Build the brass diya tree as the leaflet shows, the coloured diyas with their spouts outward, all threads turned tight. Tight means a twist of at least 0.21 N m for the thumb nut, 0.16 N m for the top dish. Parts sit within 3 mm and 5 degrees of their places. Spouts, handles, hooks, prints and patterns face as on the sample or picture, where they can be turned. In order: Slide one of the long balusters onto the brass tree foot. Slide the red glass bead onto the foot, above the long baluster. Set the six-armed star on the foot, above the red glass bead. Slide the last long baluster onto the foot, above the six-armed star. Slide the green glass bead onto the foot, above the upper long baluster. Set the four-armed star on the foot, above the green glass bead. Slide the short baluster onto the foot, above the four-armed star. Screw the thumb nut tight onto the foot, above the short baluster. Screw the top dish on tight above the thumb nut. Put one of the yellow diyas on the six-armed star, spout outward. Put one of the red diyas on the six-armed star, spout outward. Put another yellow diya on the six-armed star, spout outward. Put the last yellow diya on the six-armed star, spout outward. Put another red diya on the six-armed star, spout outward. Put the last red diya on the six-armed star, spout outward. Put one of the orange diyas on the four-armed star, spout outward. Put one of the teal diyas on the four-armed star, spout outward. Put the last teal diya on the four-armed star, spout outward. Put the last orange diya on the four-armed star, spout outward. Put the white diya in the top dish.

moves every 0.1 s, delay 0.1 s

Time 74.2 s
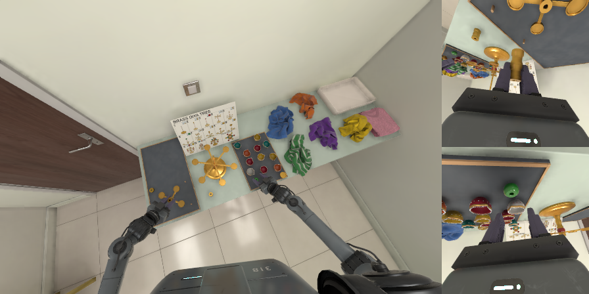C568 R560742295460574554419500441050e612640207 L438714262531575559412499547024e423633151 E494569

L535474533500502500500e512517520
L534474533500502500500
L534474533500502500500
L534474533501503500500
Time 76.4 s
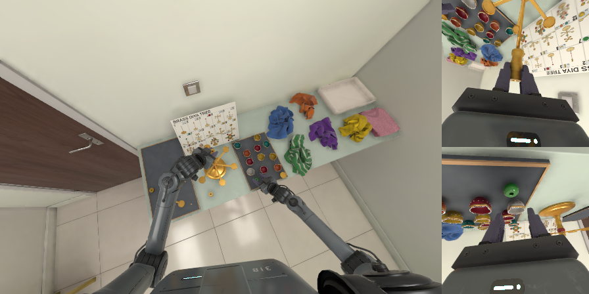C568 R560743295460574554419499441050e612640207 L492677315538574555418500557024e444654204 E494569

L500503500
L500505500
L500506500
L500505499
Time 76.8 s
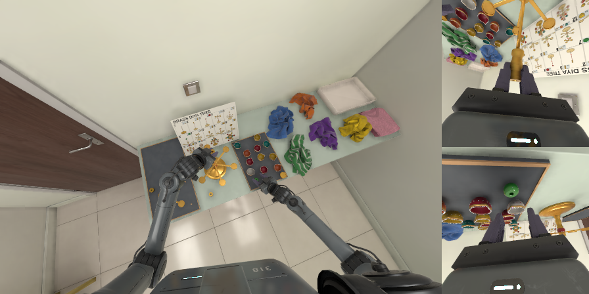C568 R560743295460574554419500441050e612640207 L492679315538574555418500557024e443654204 E494569

L500504499
hold
hold
hold
L500503500
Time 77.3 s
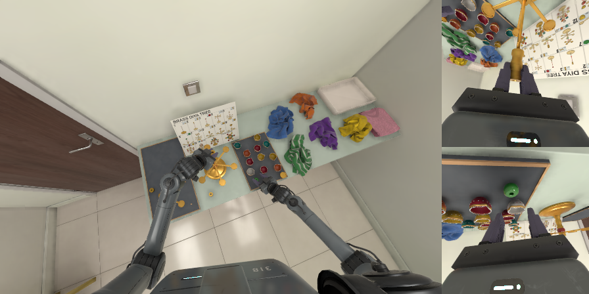C568 R560743295460574554419500441050e612640207 L492681315538574555418500557024e442654203 E494569

L500507500
L499510500
L499511500
L499510500
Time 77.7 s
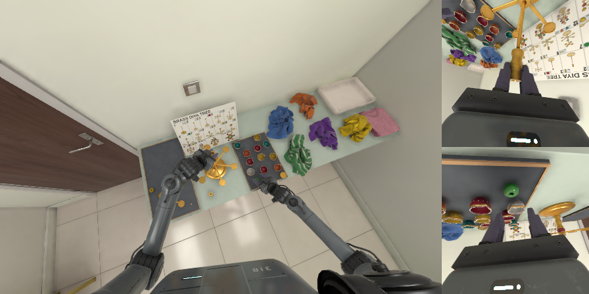C568 R560742295460574554419500441050e612640207 L492684315538574555418500557024e441654203 E494569

L500508500
L500505500
hold
L499504500
hold
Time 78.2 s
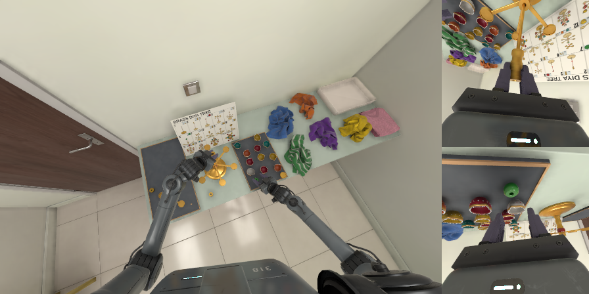C568 R560743295460574554419500441050e612640207 L492686315539574555418500557024e440654203 E494569

hold
L500502499
L500501499
L501501500
L501501501
L500501502
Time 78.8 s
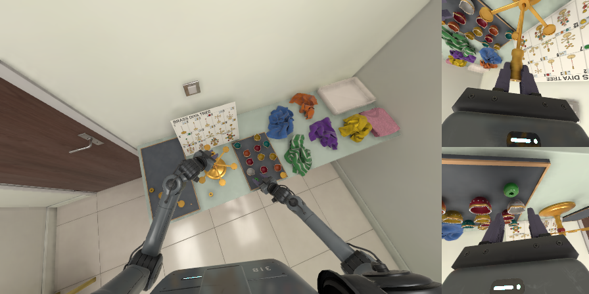C568 R560742295460574554419499441050e612640207 L492686315538574555418500557024e440654203 E494569

L499500502
L497499501
L497499500
L498500500
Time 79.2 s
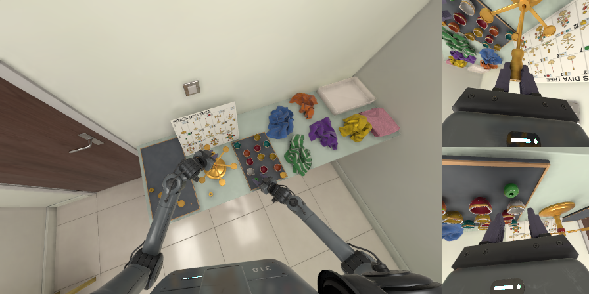C568 R560742295460574554419500441050e612640207 L492687315539574555418501557024e440654203 E494569

L499501500
L500501501
hold
hold
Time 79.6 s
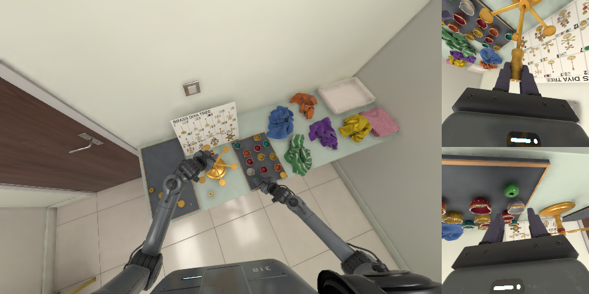C568 R560743295460574554419500441050e612640207 L492687315538574555418500557024e440654203 E494569

L499506500
L499514500
L499526500
L499535501
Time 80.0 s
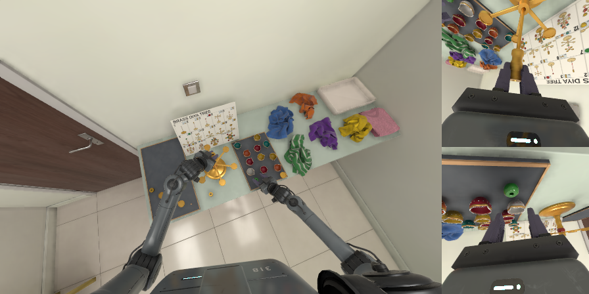C568 R560742295460574554419500441050e612640207 L492690315538574555418500557024e439654203 E494569

L499541501
L499543500
L499540501
L499533500
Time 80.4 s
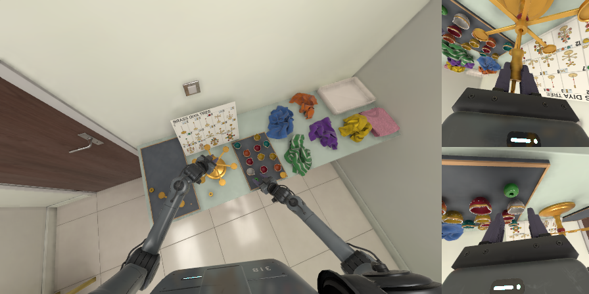C568 R560742295460574554419500441050e612640207 L492710315538574555418500557024e437653204 E494569

L499522500
L499513501
L499506500
hold
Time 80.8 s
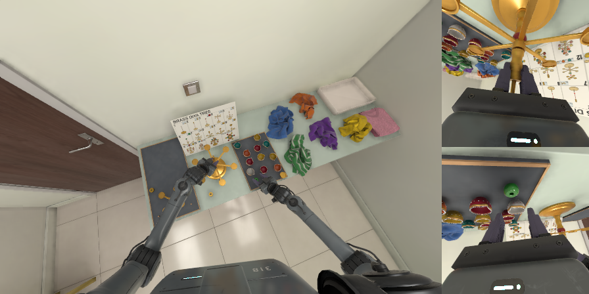C568 R560742295460574554419500441050e612640207 L492719315538574555418500557024e438653205 E494569

hold
R500506500
R500513500501501500500
R499520500
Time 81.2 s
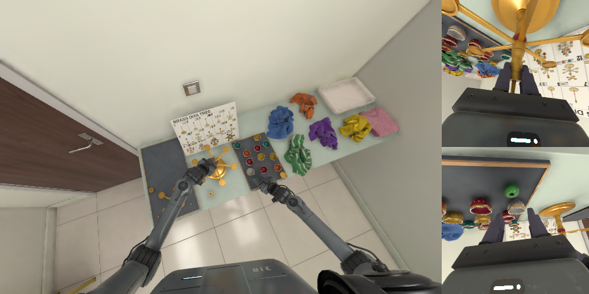C568 R560744295460574554419500441050e610641207 L492719315538574555418500557024e438653205 E494569

R499525500
R500522502
R499515501
R499507499
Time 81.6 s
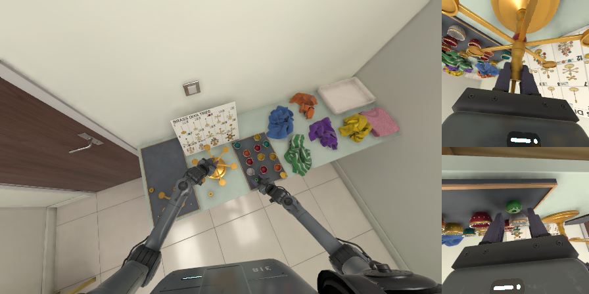C568 R560753295460574555419500442050e605644211 L492719315538574555418500557024e438653205 E494569

R500502500
hold
R500500500500500500460 L499501501500500500518
R500500500500500500460
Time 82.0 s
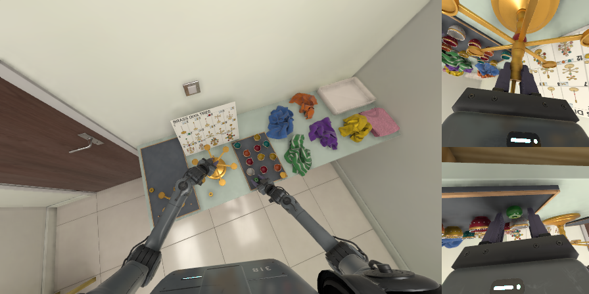C568 R560755295461574555419500442050e604645212 L492719315538574555418500557024e438653205 E494569

R500500500500500500460
hold
R500499500500500500460
R500500500499500500467
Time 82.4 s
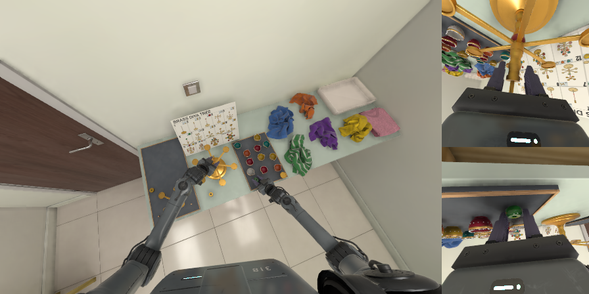C568 R560755295460574555419500441030e604645212 L492720316538574555418500557042e438653206 E494569

R500500500
hold
hold
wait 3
R500493500 L497496495
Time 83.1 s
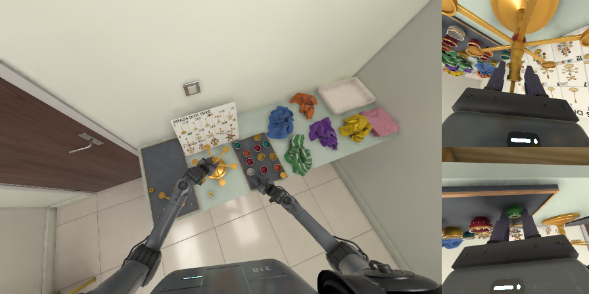C568 R560755295460574554419499441030e604645212 L492720316538574555418500557042e438653206 E494569

R500484500 L492492488
R497472501 L485487479
R491461502 L478485473500500500504
R481457506 L470492469500501500500
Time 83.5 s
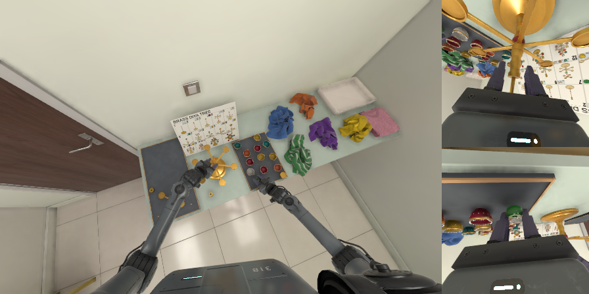C568 R559746296461574554419500442030e611641207 L487715309538574555418500557042e432653196 E494569

R472458508 L464501468500502500500
R466459511 L460511470500502500500e477491473
R466461511 L460518473500502500500
R465461511501499500500 L461520474500503500500
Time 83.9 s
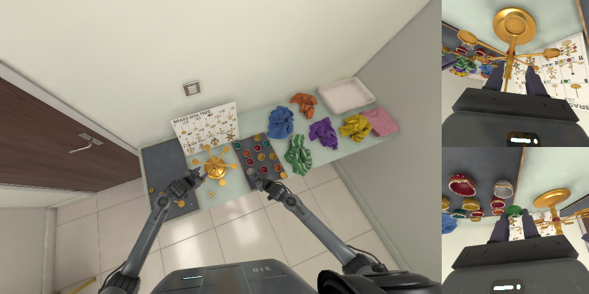C568 R546727299461574554419500442030e612640205 L472717295539574554419500559046e422648183 E494569

R464462511 L460520474500503500500
R463463511 L460521473500502500500
R463464511 L461521473500502500500
R462465512 L461521473500502500500
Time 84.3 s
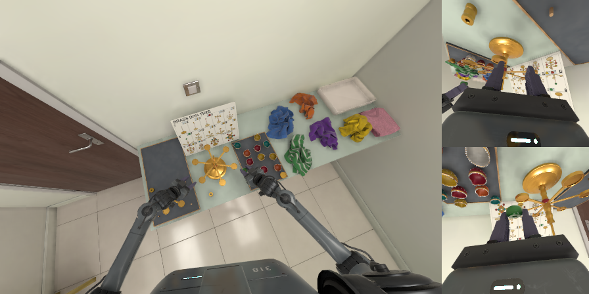C568 R530710303460574554419500441030e606643207 L454726282541574553422500562046e412643177 E494569

R461466513 L460520474500502500500
R460467512 L460520474500503500500
R459468512e475511522 L461520474499503500500
R458469513 L463519476500502500500
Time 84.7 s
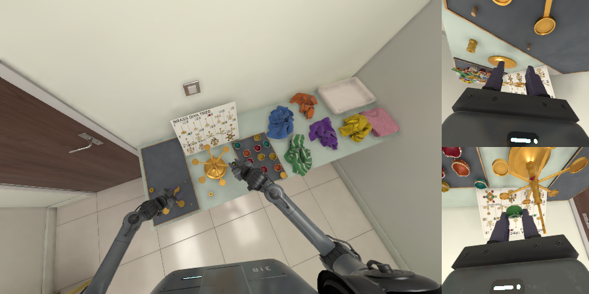C568 R513695308460574554419500441030e596649215 L437735270544574551424500565046e404638175 E494569

R459470513500499500500 L468517479500502500500
R461472512 L477513483
R465477511 L485507491
R477491508 L494504495
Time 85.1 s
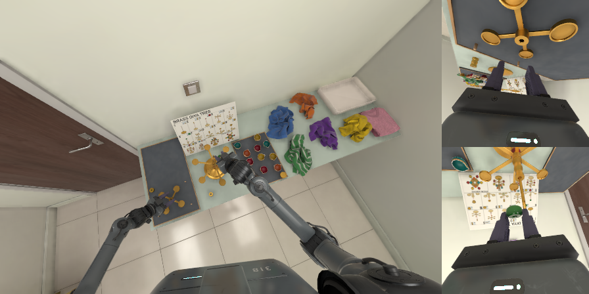C568 R495682314460574554420500440030e583652225 L424741262545574550426500567046e400636175 E494569

R488503504 L498502498
R496505501
R499502500
R500501500
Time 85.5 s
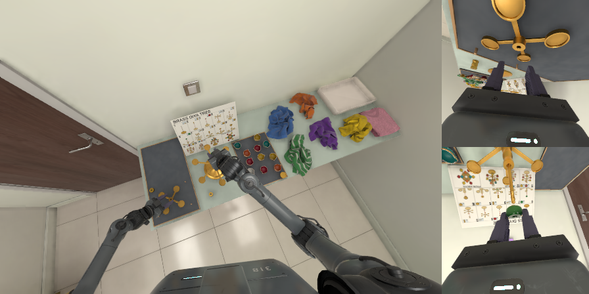C568 R490682315460574554420500440030e581652228 L423742261545574550426500567046e400636175 E494569

hold
hold
R500502500
R500504500
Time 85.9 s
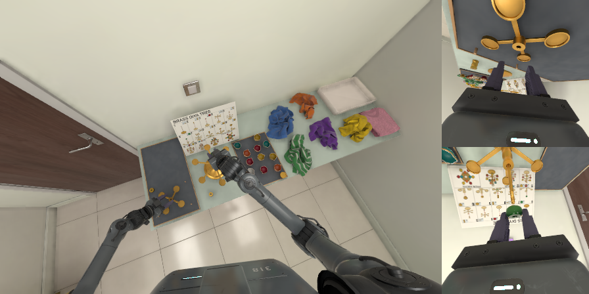C568 R490682315460574554420500440030e581652228 L423742261545574550426500567046e400636175 E494569

R500506500
R500507500
R500506500
R499504500
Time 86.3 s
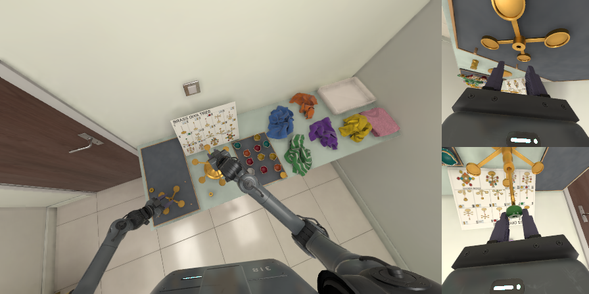C568 R490685315460574554420500440030e581652228 L423742261545574550426500567046e400636175 E494569

R500503500
hold
hold
hold
R500503500
